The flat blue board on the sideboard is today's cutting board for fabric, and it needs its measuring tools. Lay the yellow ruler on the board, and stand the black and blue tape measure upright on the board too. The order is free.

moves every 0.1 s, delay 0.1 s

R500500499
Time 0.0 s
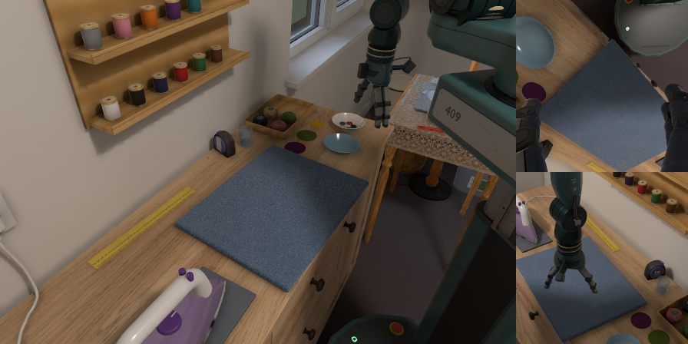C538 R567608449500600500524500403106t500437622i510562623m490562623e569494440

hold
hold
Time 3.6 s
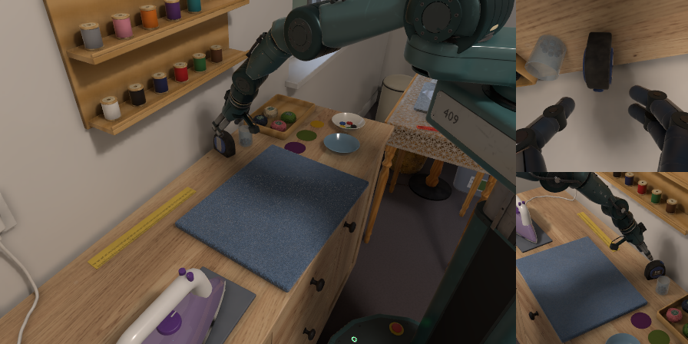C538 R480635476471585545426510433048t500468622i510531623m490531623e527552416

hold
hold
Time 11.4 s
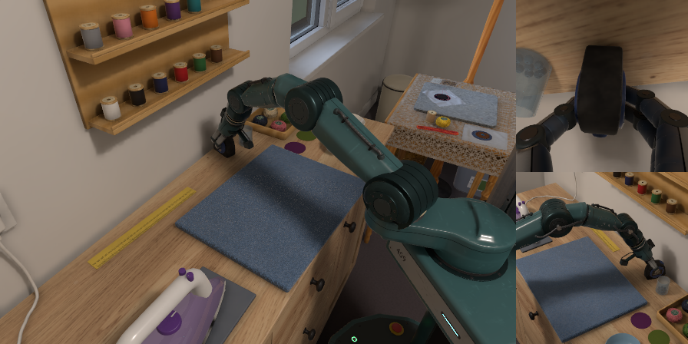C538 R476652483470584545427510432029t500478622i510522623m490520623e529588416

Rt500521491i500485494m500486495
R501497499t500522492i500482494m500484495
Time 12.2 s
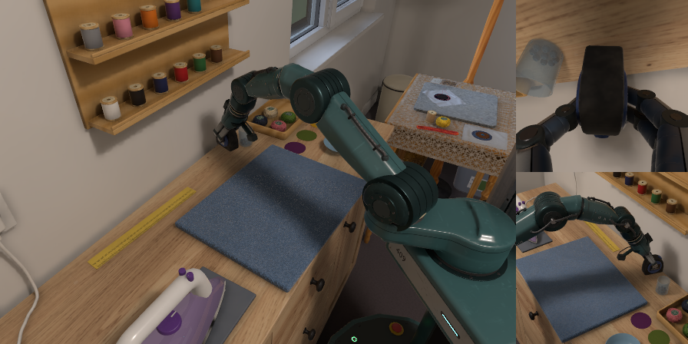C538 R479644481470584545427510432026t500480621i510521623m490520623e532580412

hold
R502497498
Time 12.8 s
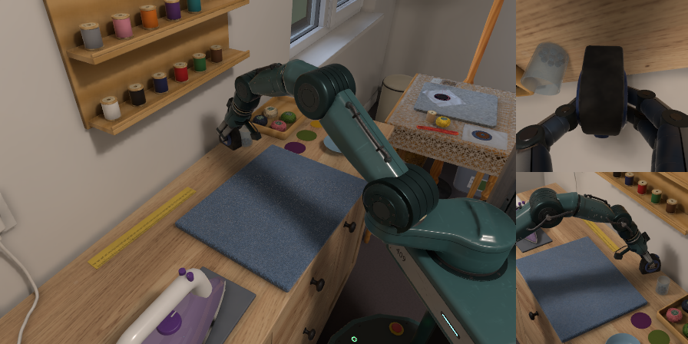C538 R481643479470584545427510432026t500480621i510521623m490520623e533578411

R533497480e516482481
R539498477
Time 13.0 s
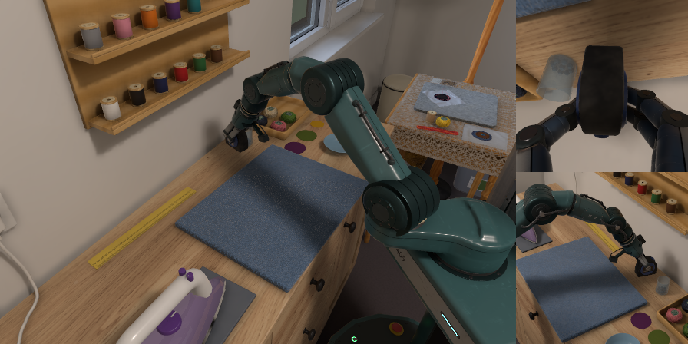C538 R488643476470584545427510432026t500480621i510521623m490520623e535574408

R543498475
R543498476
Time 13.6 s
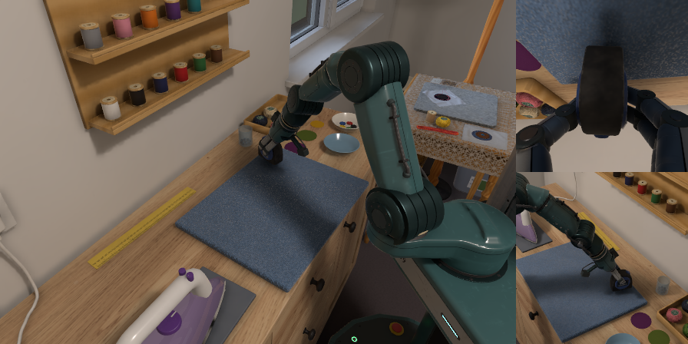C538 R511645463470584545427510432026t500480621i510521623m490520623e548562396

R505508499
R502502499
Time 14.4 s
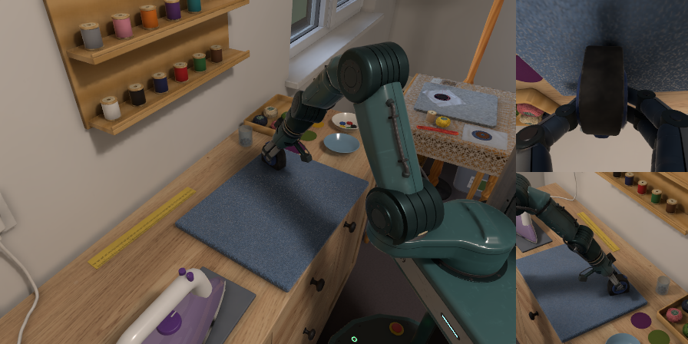C538 R513648462470584545427510432026t500480621i510521623m490520623e548563397

hold
hold
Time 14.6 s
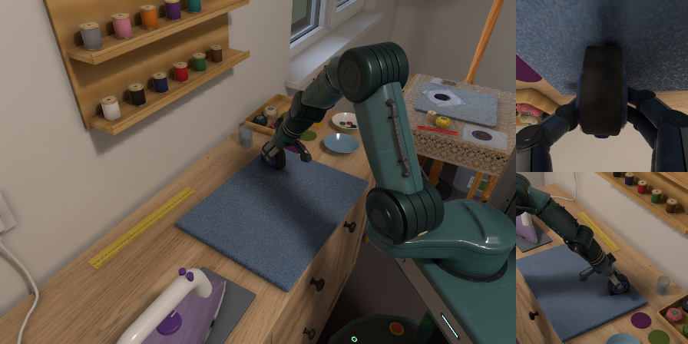C538 R512648462470584545427510432026t500480621i510521623m490520623e548563397

hold
Rt500510497i500490498m500491498
Rt500499500i500499500m500499500
Rt500499500i500501500m500501500
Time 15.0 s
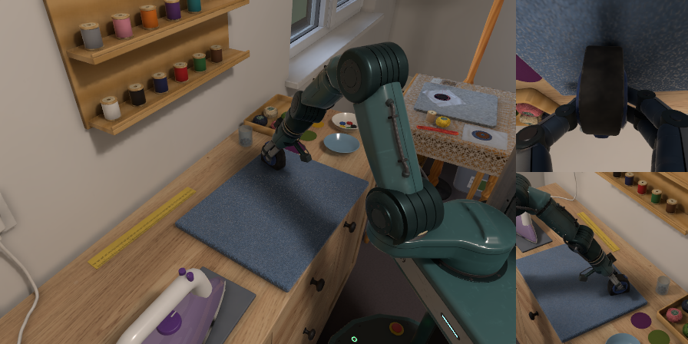C538 R512648462470584545427510432028t500479622i510522623m490521623e548563397

Rt500498500i500503500m500503500
Rt500498500i500504500m500504500
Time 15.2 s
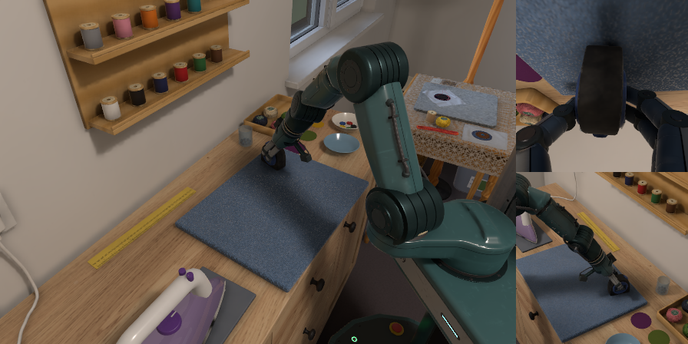C538 R512648462470584545427510432030t500477622i510523623m490521623e548563397

Rt500493500i500508500m500508500
Rt500491500i500506500
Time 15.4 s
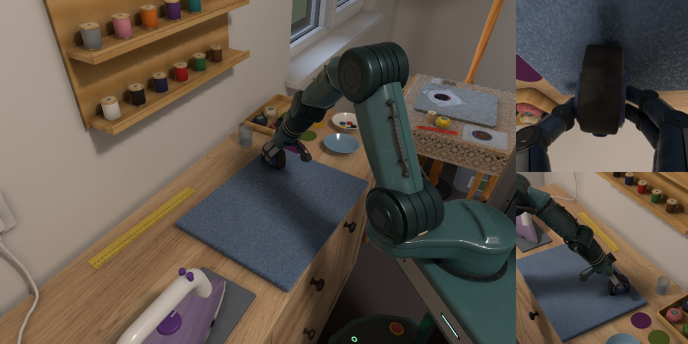C538 R512648462470584545427510432034t500476622i510525623m490524623e548563397

Rt500493500m500506500
Rt500497500i500502500
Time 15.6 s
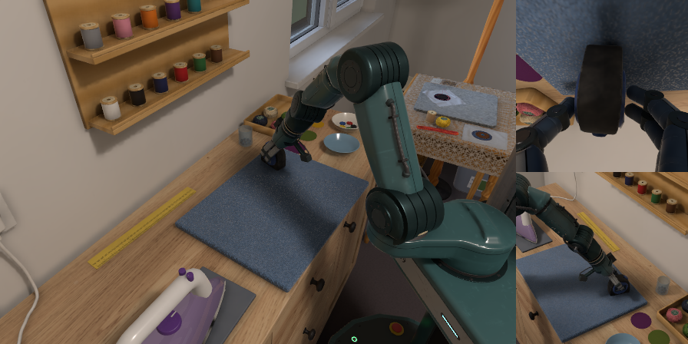C538 R512648462470584545427510432044t500470622i510529623m490528623e548563397

R501500500
hold
hold
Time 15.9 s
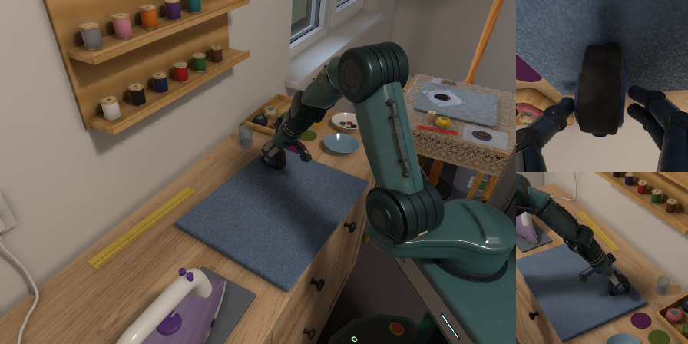C538 R512648462470584545427510432047t500468622i510530623m490530623e548563397

Ri500501500
Rt500495502i500505501m500505501
Rt500485504i500515503m500515503
Rt500477502i500522502m500524502
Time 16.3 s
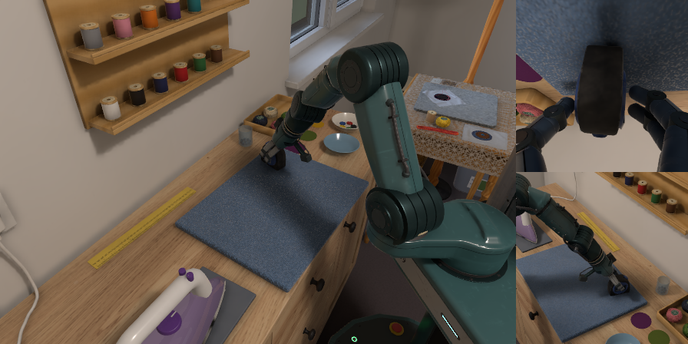C538 R512648462470584545427510432049t500467622i510531623m490531623e548563397

Rt500475499i500526499m500523500
Ri500519497m500519497
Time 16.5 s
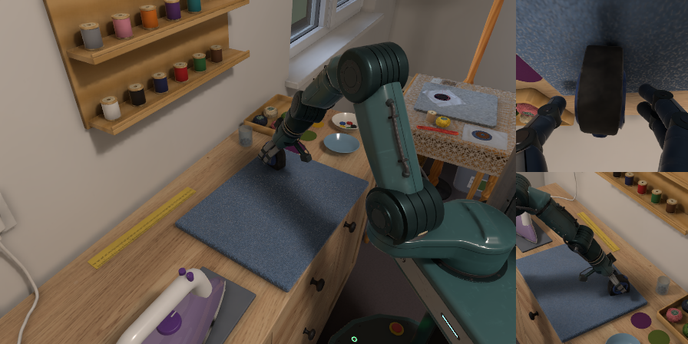C538 R512648462470584545427510432083t500451625i510548626m490549626e548563397

Rt500489497
hold
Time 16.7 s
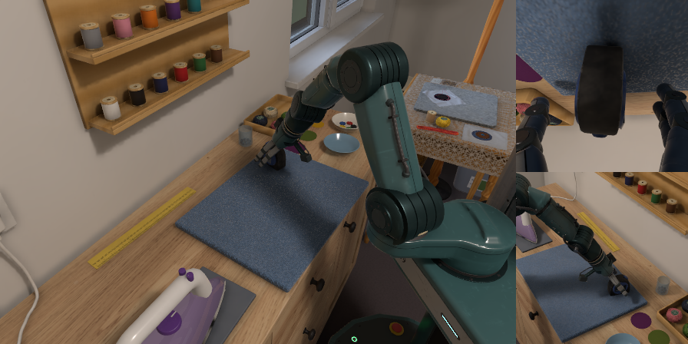C538 R512648462470584545427510432103t500441624i510558625m490557625e548563397

Rt500498499
R501498499t500504500i500496500m500496500
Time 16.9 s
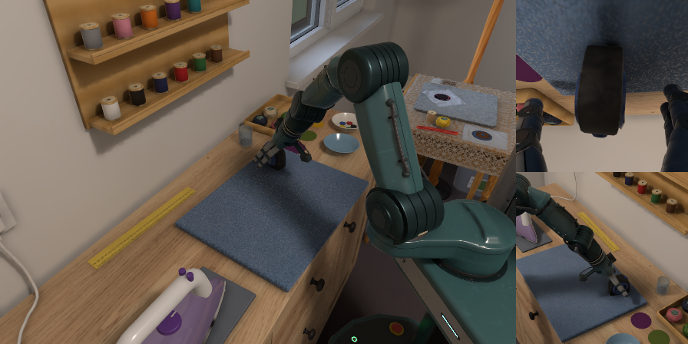C538 R512648462470584545427510432106t500437622i510562623m490562623e548563397

R504488495t500512500i500488500m500488500
R506476490t500512500i500488500m500488500
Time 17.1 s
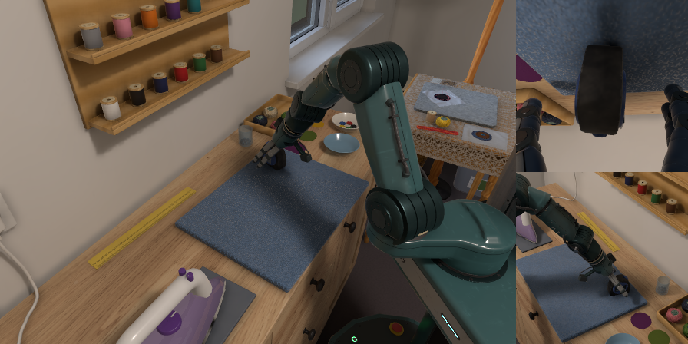C538 R512648462470584545427510432106t500438622i510561623m490562623e548563397

R505465484498502500500t500510499i500489499m500490499
R502463480496504501500t500507500i500489498m500490499
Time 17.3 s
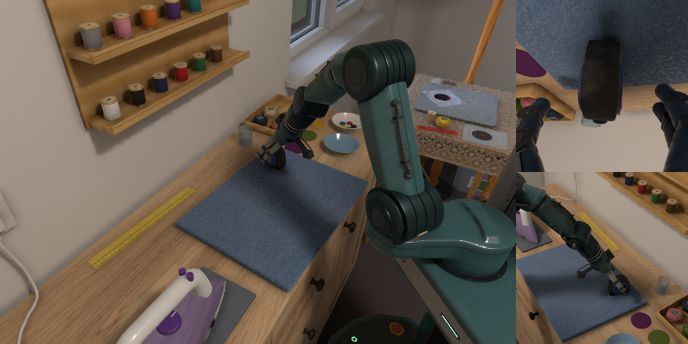C538 R513642460470584545427510432091t500447623i510552624m490552624e550560393

R492477481492508502500t500506500i500489494m500489495
R481494483489511502500t500505500i500487489m500488491
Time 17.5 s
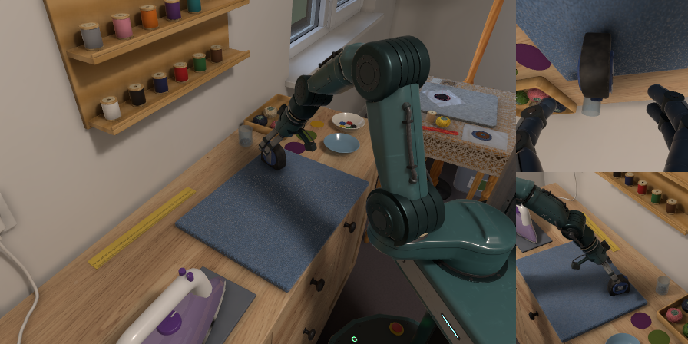C538 R513633455471586543424507435077t500452623i510543622m490545623e552557385

R475503484487513502500t500506497i500488488m500487487
R474505484487513503500t500507493i500496494m500491490
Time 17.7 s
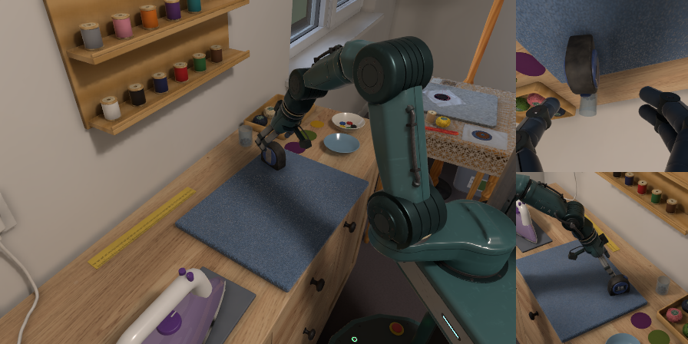C538 R508633451474589537418500442065t500455623i510534616m490536617e549558386

R475505484487513504500t500509490i500497495m500497494
R475506484487512503500t500511488i500498498m500498498
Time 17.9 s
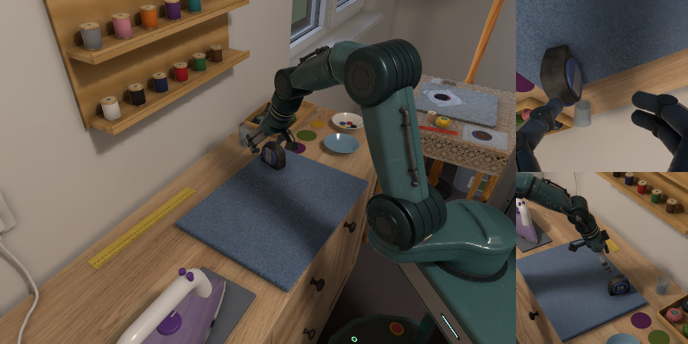C538 R504634448475591532414495449057t500459620i510531611m490530611e548559386

R475506484487512503500t500510496
R475505485487513504500t500497502m500499500
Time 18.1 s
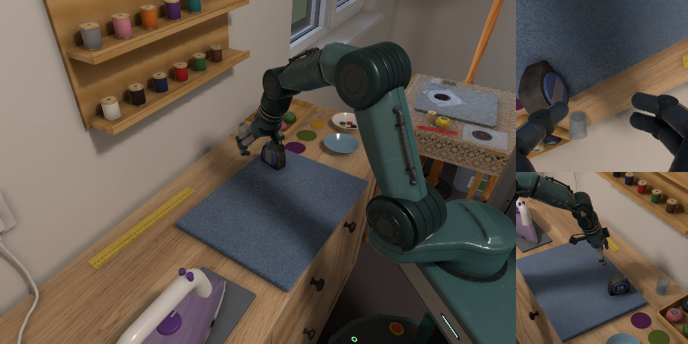C538 R499635444476594525410488458049t500466613i510530610m490530609e545560388

R475505485487513504500t500498500
R476505485488512503500t500500496
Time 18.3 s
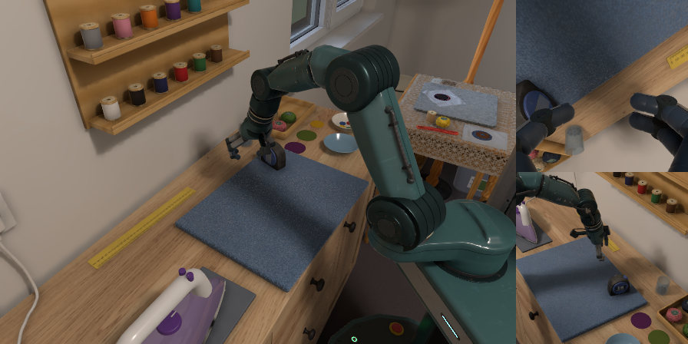C538 R493637440476595518406483469045t500469612i510529609m490529609e541562389

R476505484488512503500t500504495
R476505484487512504500t500504499i500496499m500496499
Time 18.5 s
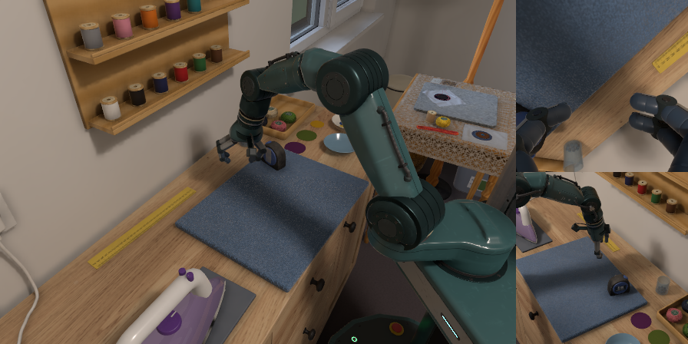C538 R486638436476597510404478483046t500468610i510529609m490529609e537566391

R476505484487512504500t500501500i500500499m500499500
R476506484487512503500t500501500i500501500m500501500
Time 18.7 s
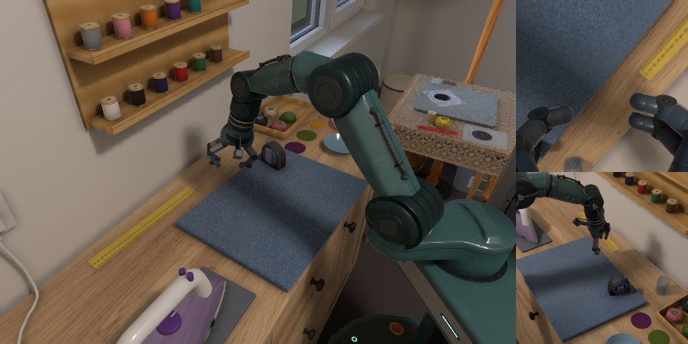C538 R482639433474597504404475492044t500470609i510528609m490528609e535567392

R476506485487512503500t500500499
R476505485487513504500m500501500
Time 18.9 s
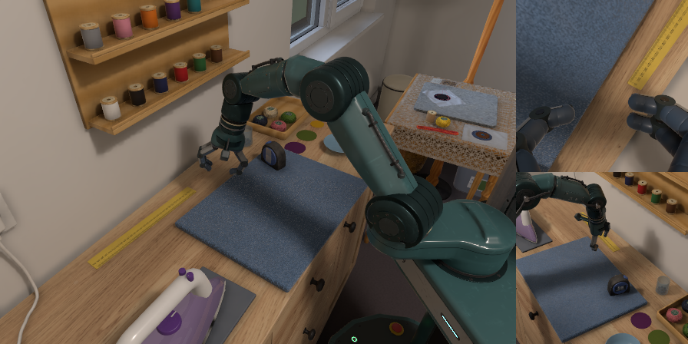C538 R475641428472596495404473506043t500470609i510528609m490528609e531571394

R476505484487513504500
R476505484487512503500
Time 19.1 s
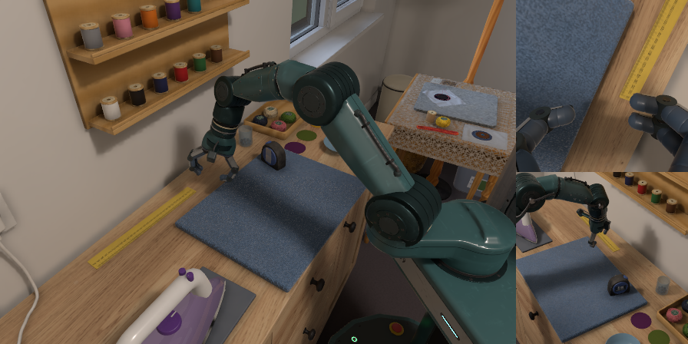C538 R470642426470595491405472516044t500470608i510529609m490529609e529572395

R476506484488512503500
R476506484488513504500
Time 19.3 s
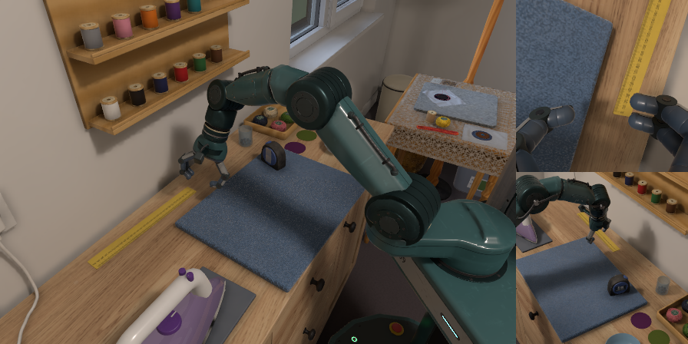C538 R463644421467593483409473530044t500470608i510529609m490529609e525576396

R476505484487513504500
R476505484487512504500
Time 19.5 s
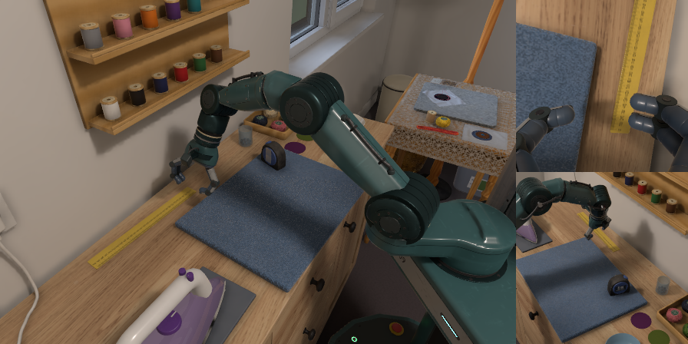C538 R459645418463591479412473539044t500470608i510529609m490529609e524578397

R476506484487512504500
R476507485488512503500
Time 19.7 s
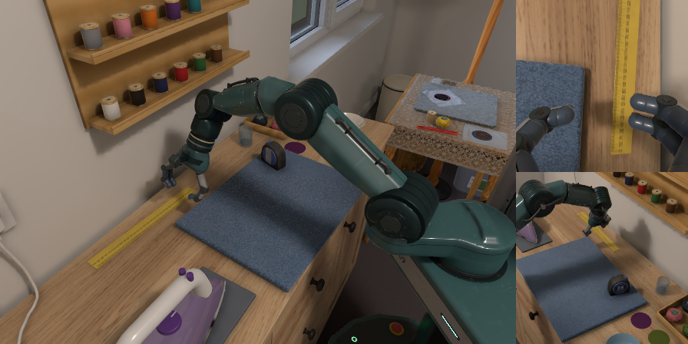C538 R452647413458586472418477552044t500470608i510529609m490529609e521582397

R472513486490510503500
R469520488493507502500
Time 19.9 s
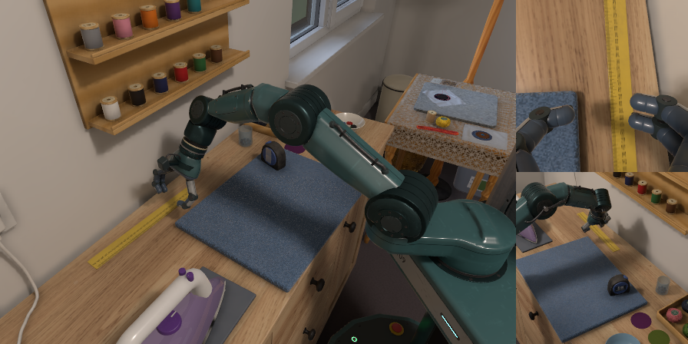C538 R446649410454583469423481561044t500470608i510529609m490529609e518587398

R473521492497504501500
R481516497
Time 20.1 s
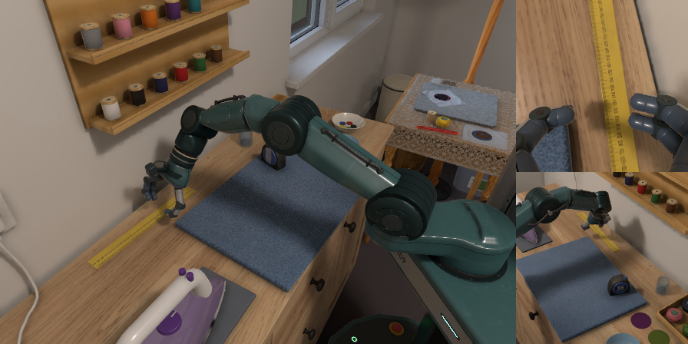C538 R441652408452582467426483565044t500470608i510529609m490529609e516591398

R491508499
R499502500500500501500
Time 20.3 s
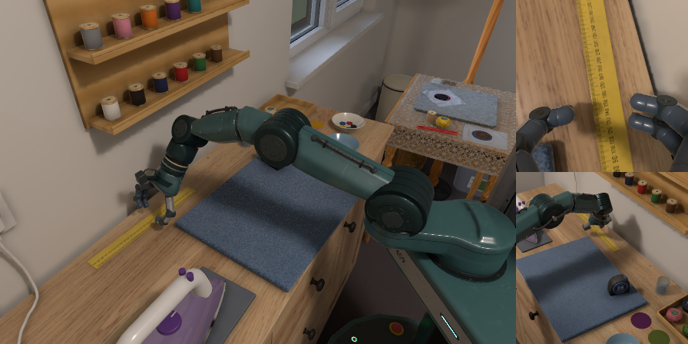C538 R436656407452581467427483566044t500470608i510529609m490529609e513597399

R501499499
hold
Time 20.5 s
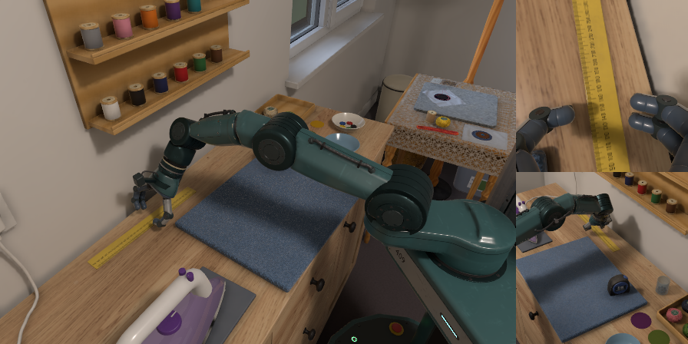C538 R435657407452581467427483566044t500470608i510529609m490529609e513598399

R501500500
R499507502500500501500
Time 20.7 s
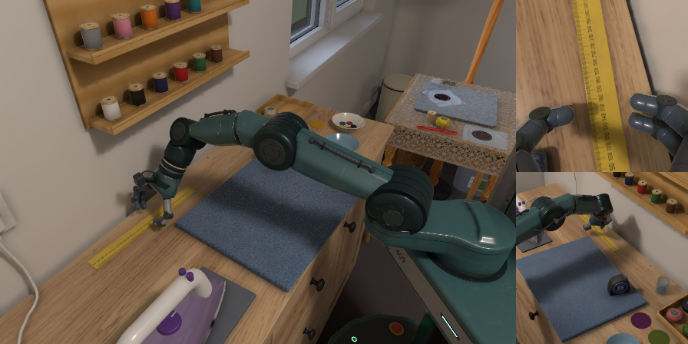C538 R435657407451581467427483566044t500470608i510529609m490529609e513598399

R496513503
R497513503
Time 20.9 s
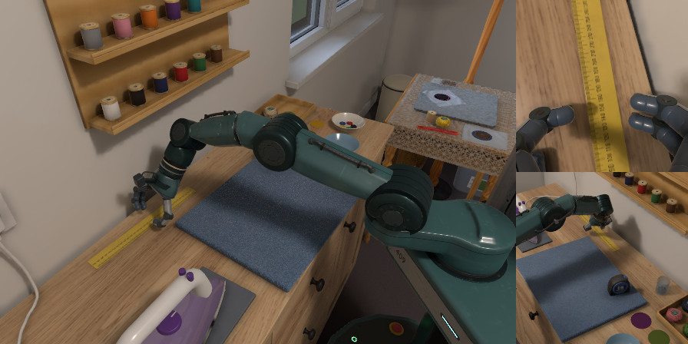C538 R435658407451581467427482566044t500470608i510529609m490529609e512600400

R500510501
R501505500
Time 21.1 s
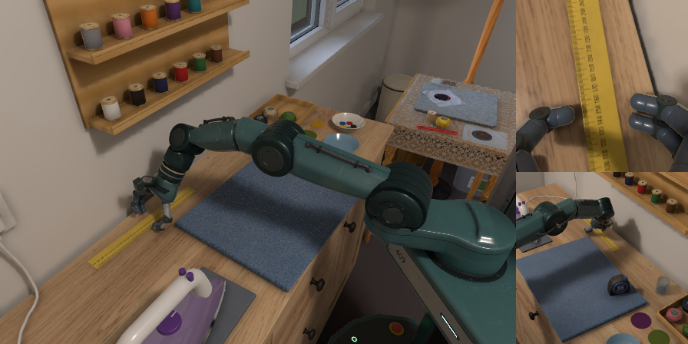C538 R434662408451581467427482566044t500470608i510529609m490529609e512604401

hold
hold
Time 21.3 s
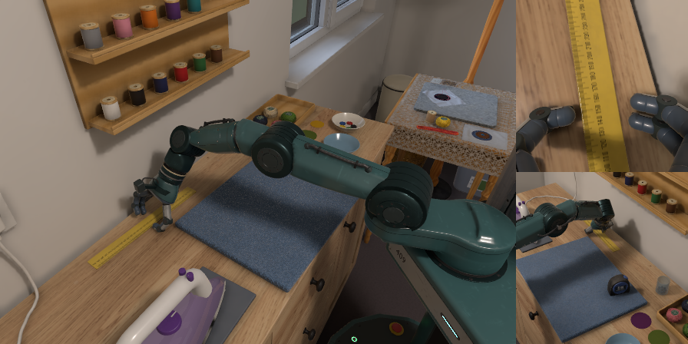C538 R434662408451581467427482566043t500471607i510529609m490529609e512604401

Rt500504501i500496500m500496500
R501502500t500512501i500488500m500488500
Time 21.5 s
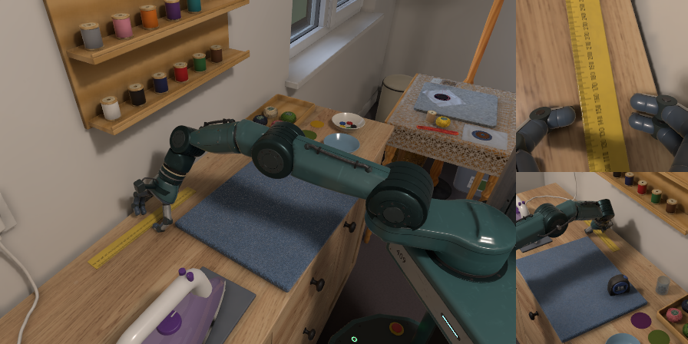C538 R434662408451581467427483566043t500471607i510529609m490528609e512605401

Ri500488500m500488500
Ri500488500m500488500
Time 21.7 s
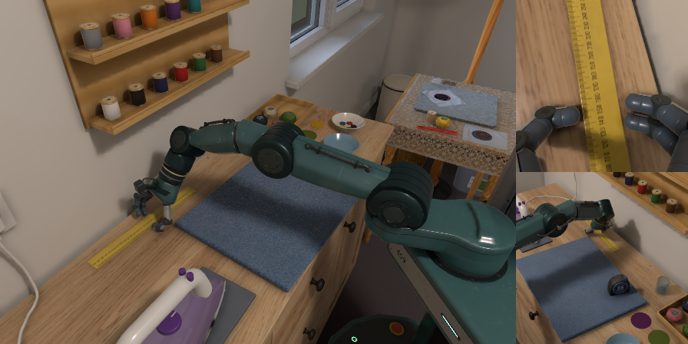C538 R434663408451581467427483566028t500478608i510520609m490522610e512604401

Rt500498501i500495500m500499500
Rt500495500m500498499
